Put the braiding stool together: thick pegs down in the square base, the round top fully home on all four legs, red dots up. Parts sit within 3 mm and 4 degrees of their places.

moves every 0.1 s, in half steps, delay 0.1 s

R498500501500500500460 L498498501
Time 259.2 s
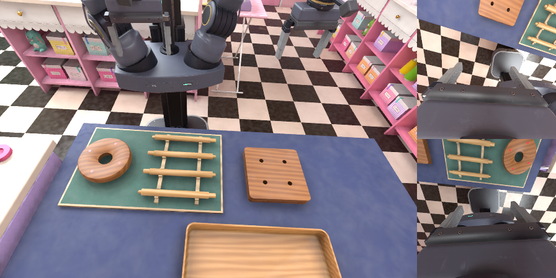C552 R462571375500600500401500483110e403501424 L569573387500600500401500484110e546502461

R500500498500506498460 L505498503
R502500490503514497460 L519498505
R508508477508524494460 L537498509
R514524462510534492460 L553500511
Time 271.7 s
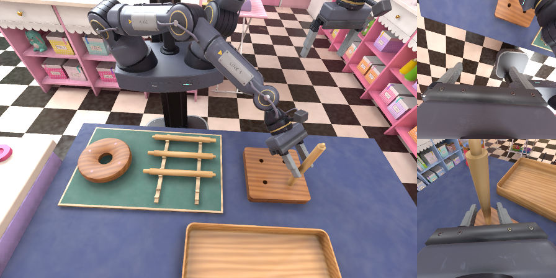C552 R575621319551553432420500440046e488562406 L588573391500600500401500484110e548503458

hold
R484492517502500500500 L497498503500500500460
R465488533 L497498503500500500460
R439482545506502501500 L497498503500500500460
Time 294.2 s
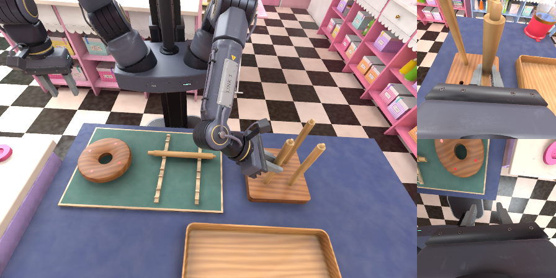C552 R400604370501600500401500483046e390502435 L556618321585553499499500400019e518544387

L501510502
L501510502
L501508502
L501506502
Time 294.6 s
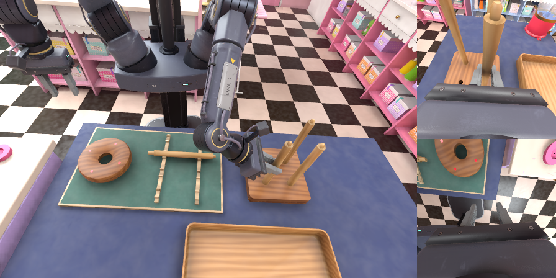C552 R399604370501600500401500483046e390502435 L556621321585553499499500400019e518545386

L501506502500500500527
hold
L501504502
hold
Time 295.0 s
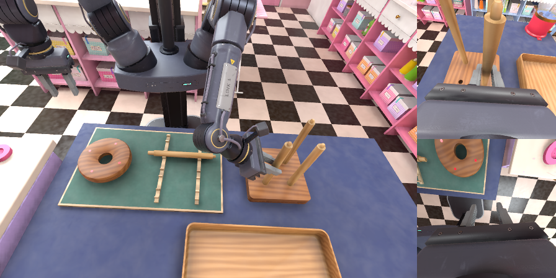C552 R399604370501600500401501483046e390501435 L556621321585553499499500400028e518546386

R501498502
hold
hold
hold
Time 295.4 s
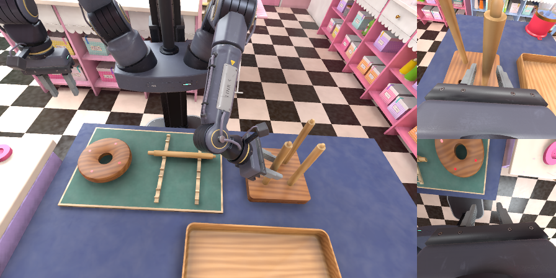C552 R400604370501600500401500483046e390502435 L556621321585553499499500400046e518546386

hold
hold
hold
L481496503499500504500
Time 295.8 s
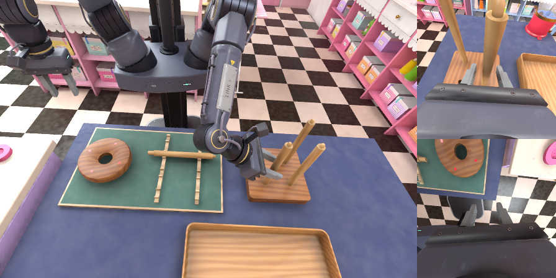C552 R400604370501600500401500483046e390502435 L556621321585553499499500400046e518546386

L460492504500500508500
L435492511501500521500
L421498519502500533500e515470516
L415504526501500546500
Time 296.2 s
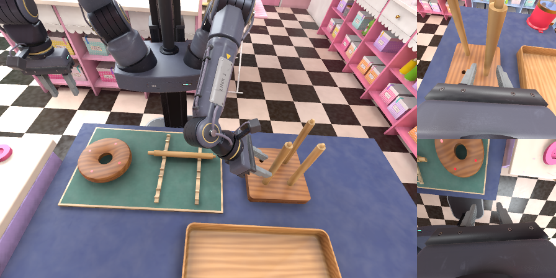C552 R400604370501600500401500483046e390502435 L546620323579562499499500400046e517544387

L420510530500500551500
L424510533501500554500
L420510534501500556500
L420510534501500556500
